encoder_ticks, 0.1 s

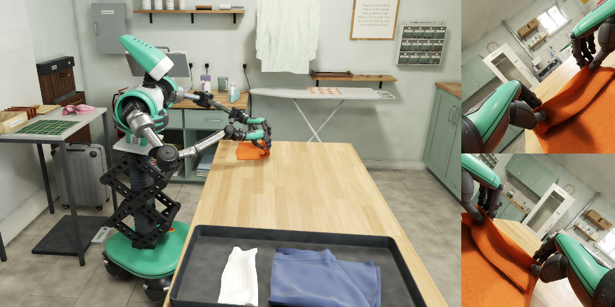R joints 54 36 -49 99 14 -42 42, 669 -86 204, 55 17 -82, 77 27 58, 5, tips 16 36 124, 21 56 127, 3 54 127, -13 47 122, -28 49 109. L joints 76 45 -78 101 10 -39 69, 665 81 204, 56 -17 -81, -77 26 -58, 4, tips 17 -34 125, 20 -53 126, 3 -54 127, -13 -48 122, -28 -49 109. Torso joints 219. Base. Camera 717 -1901 879, -12 92 -37, 99 12 0
2662,2460,1488,3179,2211,1573,2527,5,16,36,124,21,56,127,3,54,127,-13,47,122,-28,49,109,2914,2556,1159,3192,2159,1599,2832,4,17,-34,125,20,-53,126,3,-54,127,-13,-48,122,-28,-49,109,219,0,0,2048

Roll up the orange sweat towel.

2619,2454,1516,3195,2129,1607,2564,0,17,54,118,20,42,121,4,47,123,-13,47,122,-28,49,109,2864,2560,1194,3206,2048,1608,2892,0,17,-54,117,20,-40,121,4,-45,123,-12,-47,122,-28,-50,109,220,0,0,2048
